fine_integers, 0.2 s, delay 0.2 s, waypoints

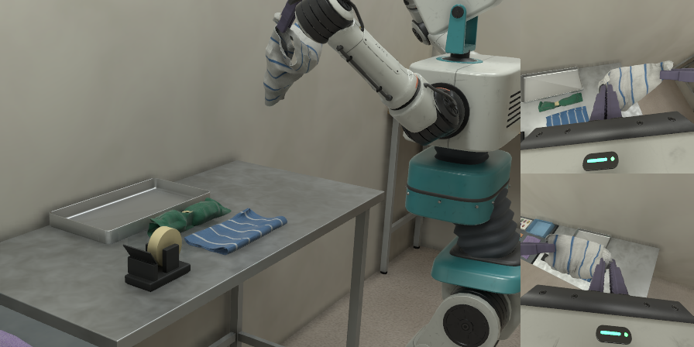R 470 -101 1299, 57 38 -73, 23 -93 -30, 11. L 471 86 1298, 57 -38 -73, -24 -93 30, 3. Base. Camera -389 1641 1446, 49 -83 -28, -86 -51 3
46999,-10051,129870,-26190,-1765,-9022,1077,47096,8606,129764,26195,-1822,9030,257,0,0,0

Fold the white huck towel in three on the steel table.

46999,-10051,129870,-26210,-1761,-9019,563,47133,8753,129781,26271,-1758,9012,0,-16,1,-351
